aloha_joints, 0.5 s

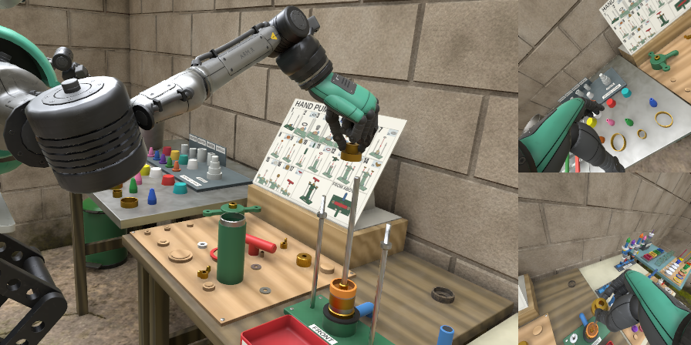R joints 68 83 -42 104 59 -79 80, 537 -469 352, 34 21 -92, 57 -82 3, 7, tips 16 32 124, 15 62 125, 7 45 62, -10 42 56, -22 42 51. L joints -10 55 34 138 59 -90 23, 384 348 242, 0 0 -100, -100 0 0, 96, tips 15 12 123, 21 -106 124, 4 -106 125, -12 -107 122, -28 -104 102. Torso joints 263. Camera -24 -956 501, 58 77 -27, 81 -59 6
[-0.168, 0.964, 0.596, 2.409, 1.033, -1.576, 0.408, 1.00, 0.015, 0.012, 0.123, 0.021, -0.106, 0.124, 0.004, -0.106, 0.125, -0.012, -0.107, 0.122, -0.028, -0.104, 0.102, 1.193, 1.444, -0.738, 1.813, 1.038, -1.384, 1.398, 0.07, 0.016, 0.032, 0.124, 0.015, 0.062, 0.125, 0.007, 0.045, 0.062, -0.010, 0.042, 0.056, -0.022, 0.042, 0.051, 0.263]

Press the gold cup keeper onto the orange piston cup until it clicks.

[-0.168, 0.964, 0.596, 2.409, 1.033, -1.576, 0.408, 1.00, 0.015, 0.012, 0.123, 0.021, -0.106, 0.124, 0.004, -0.106, 0.125, -0.012, -0.107, 0.122, -0.028, -0.104, 0.102, 1.149, 1.479, -0.753, 1.787, 1.045, -1.302, 1.387, 0.00, 0.016, 0.053, 0.116, 0.019, 0.042, 0.117, 0.006, 0.045, 0.062, -0.011, 0.043, 0.056, -0.022, 0.042, 0.050, 0.263]
